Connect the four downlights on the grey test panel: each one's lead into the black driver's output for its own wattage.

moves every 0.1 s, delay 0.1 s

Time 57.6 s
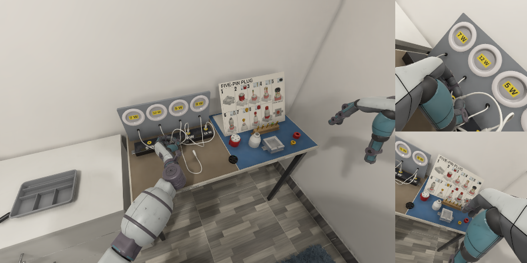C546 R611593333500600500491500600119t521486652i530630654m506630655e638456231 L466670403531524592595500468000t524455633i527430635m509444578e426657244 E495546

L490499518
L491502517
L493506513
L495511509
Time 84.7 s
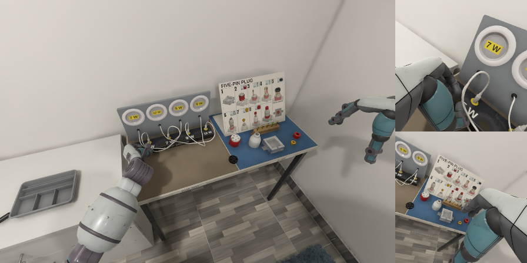C546 R611593333500600500491500600119t521486652i530630654m506630655e638456231 L432674383524563573595501468008t524462633i526422635m509446593e403653225 E495546

L499470455
L502462467
L504462478
L504464488
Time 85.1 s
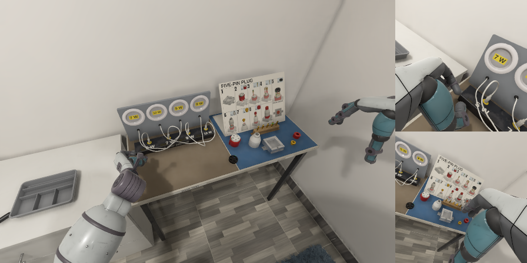C546 R611593333500600500491500600119t521486652i530630654m506630655e638456231 L432662367524563574595501468008t524462633i526422635m509446593e398651215 E495546

L504470492
L502481496
L501492498
hold
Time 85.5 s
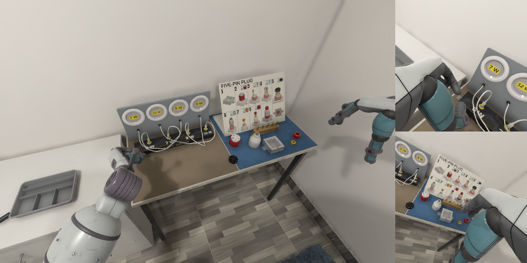C546 R611593333500600500491500600119t521486652i530630654m506630655e638456231 L433652363524563573595501468008t524462633i526422635m509446593e397650215 E495546

hold
hold
hold
hold
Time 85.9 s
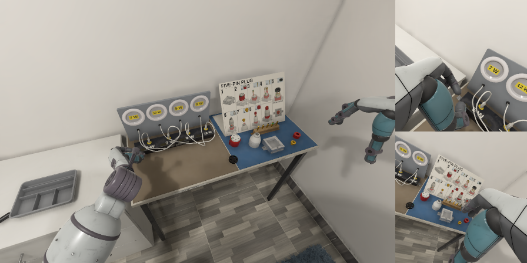C546 R611593333500600500491500600119t521486652i530630654m506630655e638456231 L433652363524563573595501468008t524462633i526422635m509446593e397650215 E495546

hold
hold
hold
hold
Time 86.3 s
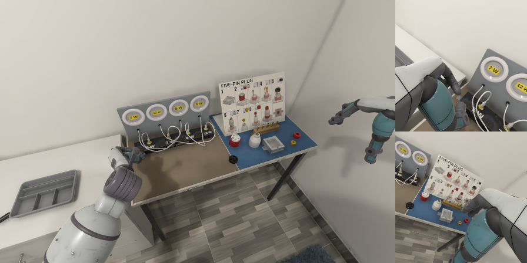C546 R611593333500600500491500600119t521486652i530630654m506630655e638456231 L433652363524563573595501468008t524462633i526422635m509446593e397650216 E495546

done
